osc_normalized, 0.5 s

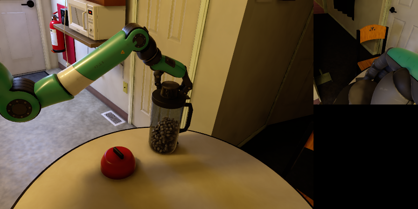R 777 -239 1044, 33 26 -91, 62 -79 0, 64, tips 23 14 153, 30 99 154, 6 99 154. Camera 147 -730 1423, 65 57 -50, 70 -71 9

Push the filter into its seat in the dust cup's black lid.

[0.003, -0.003, 0.012, 0.002, -0.003, -0.005, -0.13, -0.002, -0.161, 0.017, 0.005, 0.100, 0.011, -0.004, 0.063, 0.008]
